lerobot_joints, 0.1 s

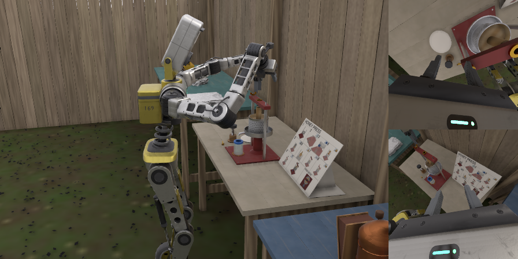R joints 88 47 -36 93 -78 95 -9, 477 -188 583, 38 65 -66, 87 -50 0, 52. L joints 102 46 -93 39 -89 99 -35, 546 481 369, 1 0 -100, -46 -89 -1, 56. Torso joints 471. Base. Camera 152 -1862 946, 0 94 -33, 100 -1 -3
{"right_j1.pos": 88.3, "right_j2.pos": 47.4, "right_j3.pos": -36.5, "right_j4.pos": 92.5, "right_j5.pos": -77.7, "right_j6.pos": 94.7, "right_j7.pos": -9.1, "right_grip.pos": 47, "left_j1.pos": 101.9, "left_j2.pos": 46.4, "left_j3.pos": -93.3, "left_j4.pos": 39.2, "left_j5.pos": -89.0, "left_j6.pos": 99.2, "left_j7.pos": -34.7, "left_grip.pos": 51, "t1.pos": 470.6, "forward.pos": 0.0, "left.pos": 0.0, "turn_left.pos": 0.0}

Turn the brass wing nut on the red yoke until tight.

{"right_j1.pos": 88.3, "right_j2.pos": 47.5, "right_j3.pos": -36.4, "right_j4.pos": 92.5, "right_j5.pos": -77.6, "right_j6.pos": 94.7, "right_j7.pos": -9.1, "right_grip.pos": 47, "left_j1.pos": 101.9, "left_j2.pos": 47.0, "left_j3.pos": -92.9, "left_j4.pos": 44.2, "left_j5.pos": -88.7, "left_j6.pos": 99.1, "left_j7.pos": -30.1, "left_grip.pos": 51, "t1.pos": 470.6, "forward.pos": 0.0, "left.pos": 0.0, "turn_left.pos": 0.0}
